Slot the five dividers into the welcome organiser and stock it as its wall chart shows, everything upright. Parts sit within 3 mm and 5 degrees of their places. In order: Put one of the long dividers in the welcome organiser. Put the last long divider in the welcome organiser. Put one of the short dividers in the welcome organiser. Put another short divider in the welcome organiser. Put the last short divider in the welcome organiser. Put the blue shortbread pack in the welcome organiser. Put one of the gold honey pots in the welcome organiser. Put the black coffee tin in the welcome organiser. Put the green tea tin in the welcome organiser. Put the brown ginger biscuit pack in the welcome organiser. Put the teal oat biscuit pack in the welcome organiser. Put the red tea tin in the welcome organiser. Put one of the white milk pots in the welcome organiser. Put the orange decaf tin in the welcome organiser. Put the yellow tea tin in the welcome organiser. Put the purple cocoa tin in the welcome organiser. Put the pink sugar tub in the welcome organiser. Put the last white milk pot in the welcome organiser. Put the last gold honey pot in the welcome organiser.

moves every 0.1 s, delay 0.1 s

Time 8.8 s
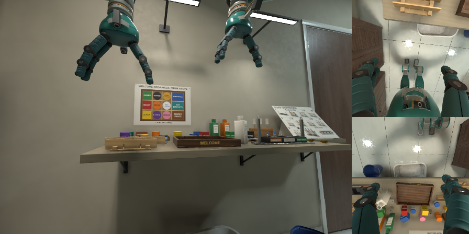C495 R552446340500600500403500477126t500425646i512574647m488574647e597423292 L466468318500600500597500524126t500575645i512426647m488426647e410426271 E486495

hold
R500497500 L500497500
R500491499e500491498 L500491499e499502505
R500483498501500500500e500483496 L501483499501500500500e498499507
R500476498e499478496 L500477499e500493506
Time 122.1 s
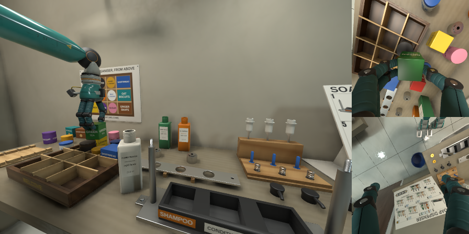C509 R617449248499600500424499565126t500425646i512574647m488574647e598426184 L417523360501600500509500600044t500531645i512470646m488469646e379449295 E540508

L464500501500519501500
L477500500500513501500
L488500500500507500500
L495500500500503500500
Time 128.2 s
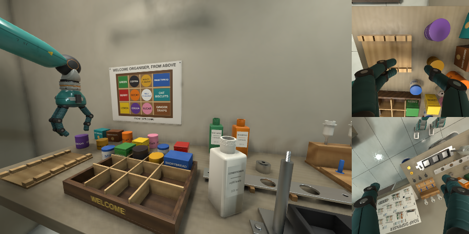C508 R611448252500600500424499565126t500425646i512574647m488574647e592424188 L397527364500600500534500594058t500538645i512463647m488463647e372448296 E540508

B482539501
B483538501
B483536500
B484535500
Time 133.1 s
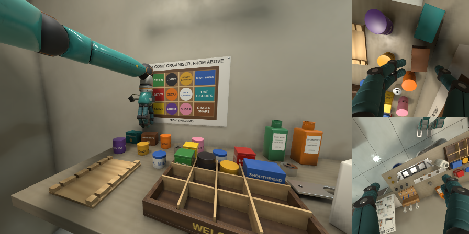C508 R618448246500600500425499566126t500425646i512574647m488574647e599424183 L468529385500600500519499598061t500562646i512483647m488483646e420460328 E540508

L502525503
L501521502
L500515500
L499510500
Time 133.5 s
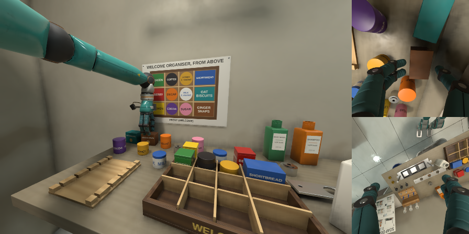C508 R618448246500600500425499566126t500425646i512574647m488574647e599424183 L469538386500600500519500598062t500562646i512483647m488484646e422464329 E540508

L500506500
L500504500
L500502500
hold
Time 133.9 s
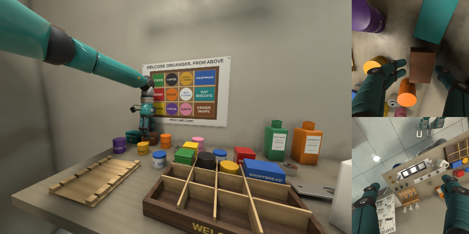C508 R618448246500600500425499566126t500425646i512574647m488574647e599424183 L469540386500600500519500598062t500562646i512483647m488484646e422465329 E540508

hold
Lt500489500i500510497m500510497
hold
Lt500489500i500510498m500510498
Lt500492499i500508498m500508498
Lt500489499i500509498m500509498
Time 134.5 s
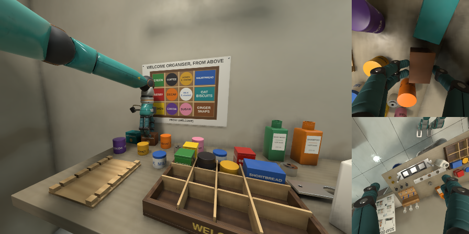C508 R618448246500600500425499566126t500425646i512574647m488574647e599424183 L469540386500600500519500598045t500553646i512491645m488491645e422465329 E540508

Lt500486499i500510497m500510497
Lt500482499i500511496m500510496
Lt500480499i500512494m500512494
Lt500481500
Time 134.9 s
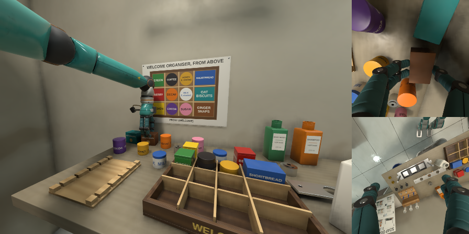C508 R618448246500600500425499566126t500425646i512574647m488574647e599424183 L469540386500600500519500598042t500552645i512492645m488492645e422465329 E540508

Lt500482500
hold
hold
L500494500
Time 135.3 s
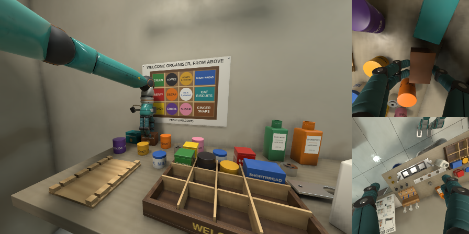C508 R618448246500600500425499566126t500425646i512574647m488574647e599424183 L469540386500600500519500598042t500552645i512493645m488493645e422465329 E540508

L500486499
L502473497
L505463493
L512459484500501500500
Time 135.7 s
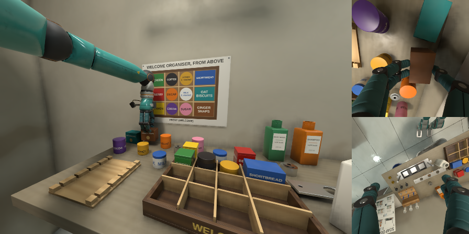C508 R618448246500600500425499566126t500425646i512574647m488574647e599424183 L470529384500600501519499598042t500552645i512493645m488493645e421461328 E540508

L519463474
L526475463500502500500
L531487455500503500500
L534495451e503491499
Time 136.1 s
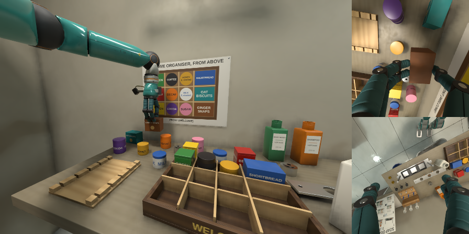C508 R618448246499600500425499566126t500425646i512574647m488574647e599424183 L480518369500600501522499598042t500552645i512493645m488493645e418456326 E540508

L536498450499502500500
L536499449499503500500
L535500450499503500500
L535500450499502500500
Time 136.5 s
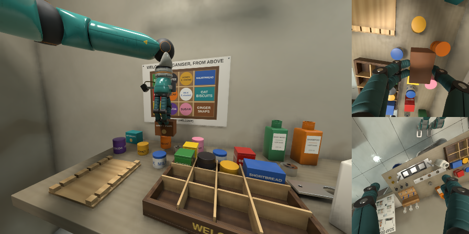C508 R618448246499600500425499566126t500425646i512574647m488574647e599424183 L495518348500600501525499597042t500552645i512493645m488493645e423454327 E540508

L536500450499502500500
L536500450500503499500e529496505
L536500450500503499500e533495504
L535500449e538496503
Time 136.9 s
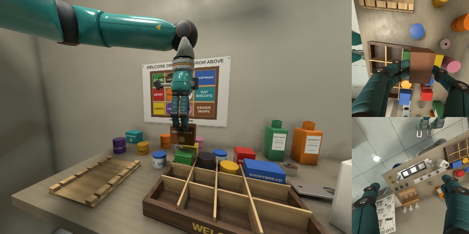C508 R618448246500600500425499566126t500425646i512574647m488574647e599424183 L510518326500600501529499596042t500552645i512493645m488493645e435452329 E540508

L535501449499502500500e542498502
L535504450499503500500e546500500
L536507450500503500500e549501498
L536511450500503499500e551503494
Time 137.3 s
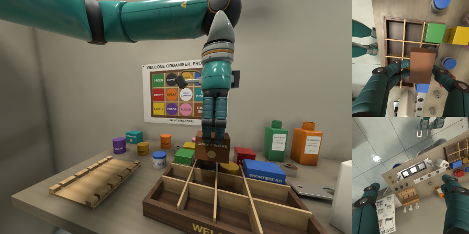C508 R618448246500600500425499566126t500425646i512574647m488574647e599424183 L523519307500600500532500595042t500552645i512493645m488493645e449452329 E540508

L535513451500503499500
L531514457
L524515464499501500500
L517511475499501500500
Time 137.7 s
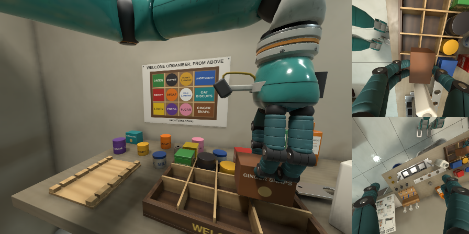C508 R618448246499600500425499566126t500425646i512574647m488574647e599424183 L538526285500600500535500594042t500552645i512493645m488493645e475455324 E540508

L511506485500501499500
L505502493
hold
L500500500
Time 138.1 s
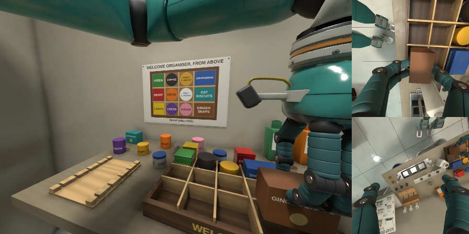C508 R618448246500600500425499566126t500425646i512574647m488574647e599424183 L541527281501600500536499593042t500552645i512493645m488493645e479456323 E540508

hold
L500501500
L500504499498500501500
L499508499497500502500
L500516499
L500521500499501501500
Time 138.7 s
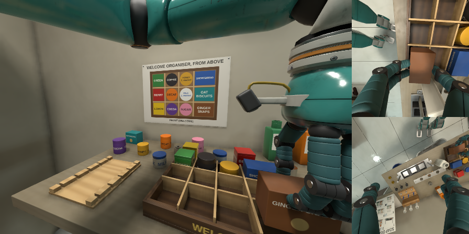C508 R618448246500600500425499566126t500425646i512574647m488574647e599424183 L540530280499600498536503593042t500552645i512493645m488493645e480459323 E540508

L500519500
L500513500
L500509500
L499506500
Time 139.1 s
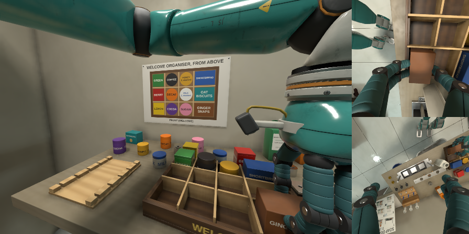C508 R618448246500600500425499566126t500425646i512574647m488574647e599424183 L540537280498600497536503593042t500552645i512493645m488493645e481462323 E540508

L500503500
hold
hold
L500501500500500500500t500511499i500493500m500494500
Lt500515497i500494499m500494499
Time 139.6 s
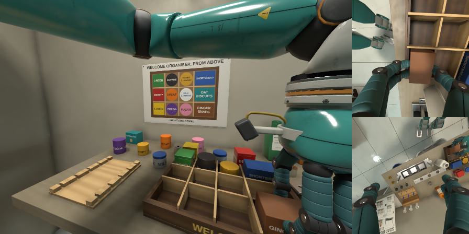C508 R618448246499600500425499566126t500425646i512574647m488574647e599424183 L540538280499600497536503593042t500552645i512493645m488493645e481463323 E540508

Lt500517496i500494499m500494499
Lt500511498i500495501m500495501
L500500500t500501502i500498502m500498502
Lt500495503i500500502m500500502
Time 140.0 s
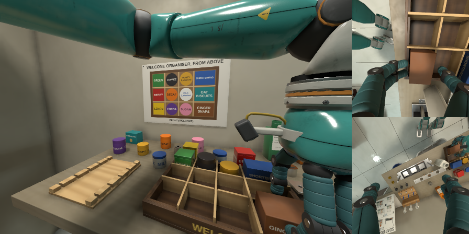C508 R618448246500600500425499566126t500425646i512574647m488574647e599424183 L540538280499600497536503593064t500568642i512487644m488487644e481463323 E540508

Lt500492503
Lm500501501
hold
hold
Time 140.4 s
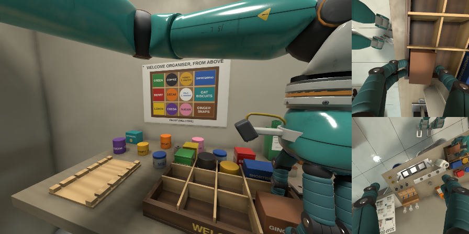C508 R618448246500600500425499566126t500425646i512574647m488574647e599424183 L540538280499600497536503593058t500561645i512487646m488487646e481463323 E540508

Lt500499500
hold
L500499500
L500495500
L499490500
L498483502500499500500
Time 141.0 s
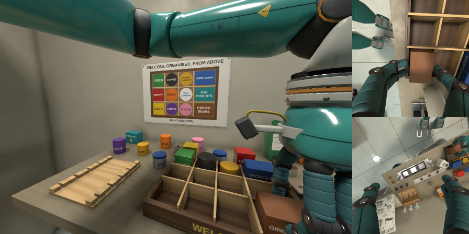C508 R618448246499600500425499566126t500425646i512574647m488574647e599424183 L540536280499600497536503593057t500560645i512487646m488487647e480462323 E540508

L496478505500498500500
L489481513500495500500
L482488522500492500500e473489509
L473495533500488500500e462492512
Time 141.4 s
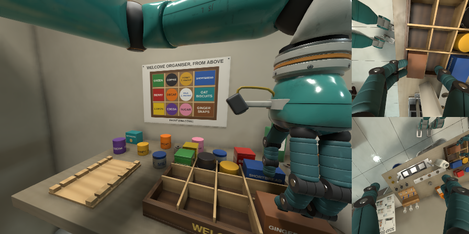C508 R618448246499600500425499566126t500425646i512574647m488574647e599424183 L536529286499600497530503595057t500560645i512487646m488487647e473457326 E540508

L467498541500485500500
L463500545500483501500
L462500546500482501500
L461500546501482500500
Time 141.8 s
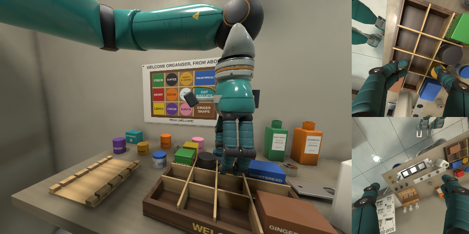C508 R618448246499600500425499566126t500425646i512574647m488574647e599424183 L523528302499600497509503600057t500560645i512487646m488487647e457456330 E540508

L462500546501482500500
L462500546501483501500e455495496
L462500547500483501500
L462500547501482500500
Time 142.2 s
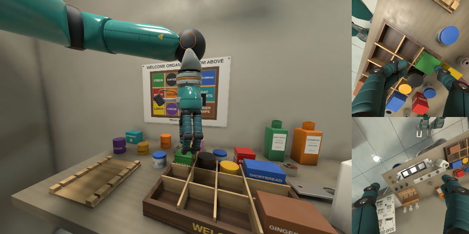C508 R618448246500600500425499566126t500425646i512574647m488574647e599424183 L505528325500600498480502598057t500560645i512487646m488487647e431455329 E540508

L461501546501482500500
L461500547501482501500
L462500547500483501500
L463500546501483500500
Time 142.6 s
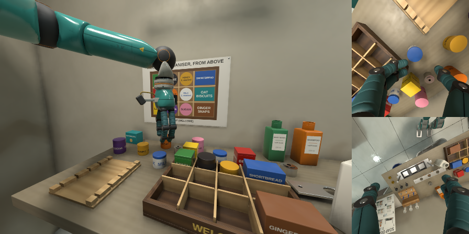C508 R618448246499600500425499566126t500425646i512574647m488574647e599424183 L489528345500600498455502589057t500560645i512487646m488487647e418456326 E540508

L462500546501482500500
L462499546501482501500
L462500547501482501500e492499496
L462500547501483501500
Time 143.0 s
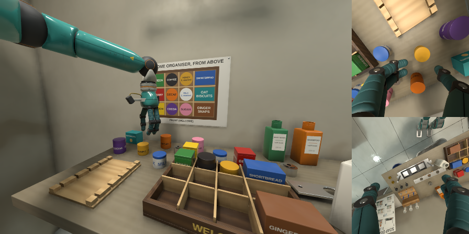C508 R618448246500600500425499566126t500425646i512574647m488574647e599424183 L474528363500600499435501576057t500560645i512487646m488487647e412456324 E540508

L462500547501483500500
L462500546501482500500
L463500545501483501500
L468499540501485501500
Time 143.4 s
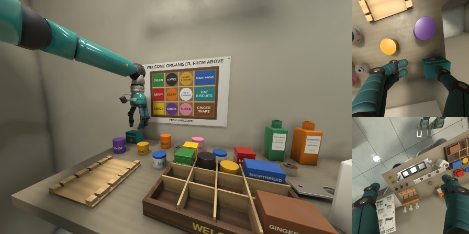C508 R618448246500600500425499566126t500425646i512574647m488574647e599424183 L456528385500600499416501554057t500560645i512487646m488487647e414458325 E540508

L474500533501487501500
L482500523501491501500
L489500514501495500500
L495500506
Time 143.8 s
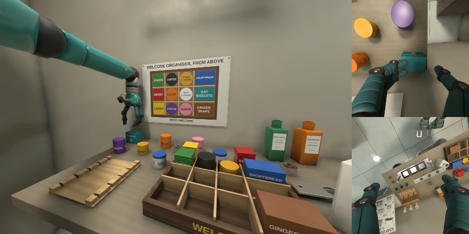C508 R618448246500600500425499566126t500425646i512574647m488574647e599424183 L448528396500600500409500542056t500560645i512487646m488487647e419461327 E540508

L498500502
L500500500500500501500
hold
hold
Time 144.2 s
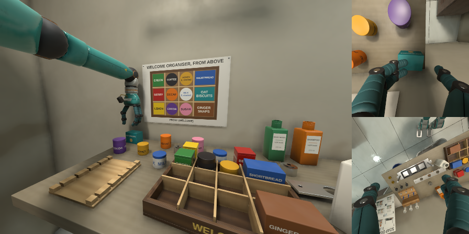C508 R618448246500600500425499566126t500425646i512574647m488574647e599424183 L447528397500600500409500542056t500560645i512487646m488487647e419462328 E540508

Lt500481501i500482501m500482501
Lt500486500i500470501m500471500
Lt500495500i500467501m500468501
Li500475499m500475499
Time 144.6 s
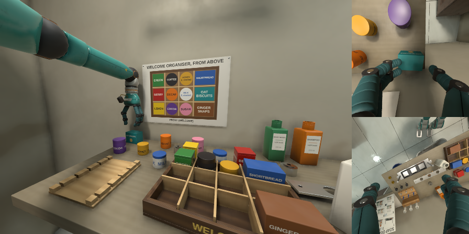C508 R618448246500600500425499566126t500425646i512574647m488574647e599424183 L447528396500600500409500542067t500547646i512463648m488463648e419462328 E540508

Li500486499
hold
hold
hold
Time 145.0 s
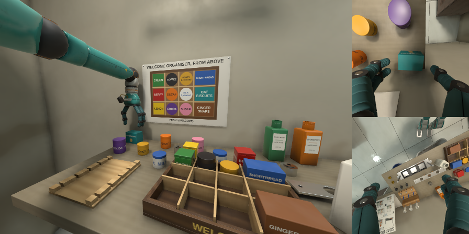C508 R618448246500600500425499566126t500425646i512574647m488574647e599424183 L447528396500600500409500542085t500552646i512449647m488449647e419462328 E540508

L500502501
L501511504
L503520506
L503523505
L501521502
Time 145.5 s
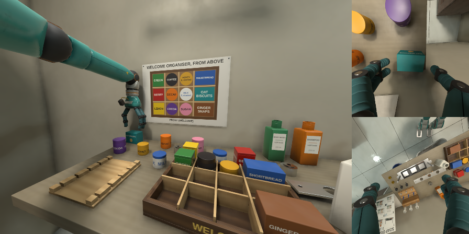C508 R618448246500600500425499566126t500425646i512574647m488574647e599424183 L448534398499600500409500542086t500552646i512449647m488449647e422465329 E540508

L500516500
L500511500
L500507500
hold
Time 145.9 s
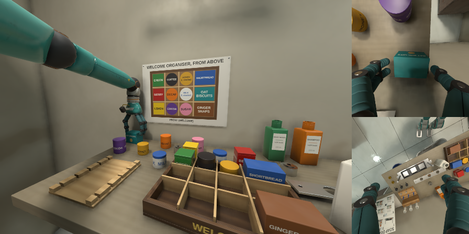C508 R618448246500600500425499566126t500425646i512574647m488574647e599424183 L448540398500600500409500542086t500552646i512449647m488449647e423468330 E540508

L500501500
hold
hold
Lt500494500i500505500m500505500
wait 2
